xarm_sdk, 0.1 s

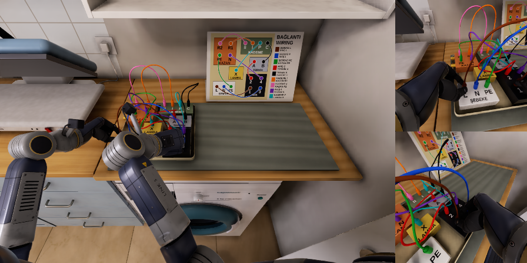R 501 99 974, 55 19 -81, 33 -94 0, 0, tips 17 37 124, 16 57 126, 7 45 63, -10 43 56, -22 42 51. L 512 275 972, 18 -58 -80, -98 -17 -10, 0, tips 17 -37 124, 16 -58 126, 7 -45 62, -10 -43 56, -22 -42 51. Base. Head 0 48. Camera 111 3 1450, 67 0 -75, 0 -100 0
right.set_servo_cartesian([500.7, 99.4, 974.3, 179.8, -35.7, 19.7])
right.set_gripper_position(0)
right.move_thumb(16.5, 36.6, 124.2)
right.move_index(16.3, 57.3, 125.9)
right.move_middle(6.5, 45.2, 62.8)
right.move_ring(-10.2, 42.8, 55.6)
right.move_little(-22.0, 41.9, 50.8)
left.set_servo_cartesian([512.0, 274.6, 972.2, -173.0, -36.5, -84.2])
left.set_gripper_position(0)
left.move_thumb(17.1, -37.2, 123.6)
left.move_index(16.1, -57.6, 126.0)
left.move_middle(6.6, -45.2, 62.4)
left.move_ring(-10.0, -42.7, 55.8)
left.move_little(-21.6, -41.6, 51.2)
base.move(0.0, 0.0, 0.0)
head.move(0.0, 48.1)

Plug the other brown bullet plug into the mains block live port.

right.set_servo_cartesian([500.8, 99.5, 972.7, 179.8, -35.8, 19.7])
right.move_thumb(16.6, 40.1, 122.7)
right.move_index(16.8, 53.3, 124.4)
right.move_ring(-10.5, 42.5, 56.0)
right.move_little(-21.4, 41.4, 51.3)
left.set_servo_cartesian([512.0, 274.6, 971.3, -173.0, -36.5, -84.2])
left.move_thumb(17.1, -40.7, 122.1)
left.move_index(16.7, -53.7, 124.5)
left.move_middle(6.5, -45.0, 63.1)
left.move_ring(-10.7, -42.7, 55.4)
left.move_little(-21.2, -41.5, 51.4)
